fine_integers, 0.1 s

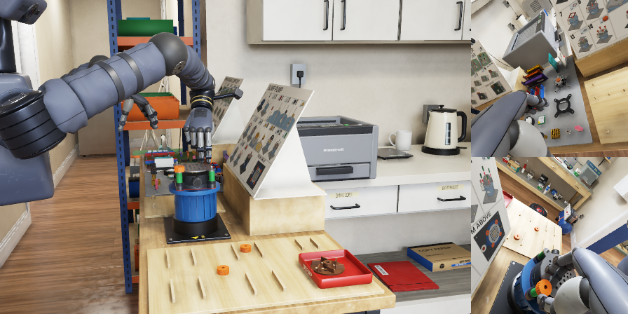R 526 -54 192, -2 -3 -100, -56 -83 3, 18, tips 16 30 124, 24 65 125, 6 61 125, -10 43 56, -22 42 50. L 471 305 240, 0 0 -100, -100 0 0, 96, tips 15 12 123, 21 -106 124, 4 -106 125, -13 -107 122, -28 -104 102. Base. Camera -62 -1149 446, 52 83 -20, 85 -53 -1
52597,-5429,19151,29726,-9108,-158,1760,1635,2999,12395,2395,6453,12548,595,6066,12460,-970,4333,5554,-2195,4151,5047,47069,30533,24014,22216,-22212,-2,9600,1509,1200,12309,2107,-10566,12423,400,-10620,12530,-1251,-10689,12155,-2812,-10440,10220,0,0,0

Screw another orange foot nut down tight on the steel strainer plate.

52844,-5597,19137,29820,-8502,-92,1606,1632,2993,12398,2395,6458,12553,595,6068,12462,-983,4290,5564,-2129,4067,5103,47148,30493,23992,22213,-22212,-10,9600,1510,1197,12310,2107,-10566,12423,400,-10620,12530,-1251,-10689,12155,-2812,-10440,10220,-4,15,-2
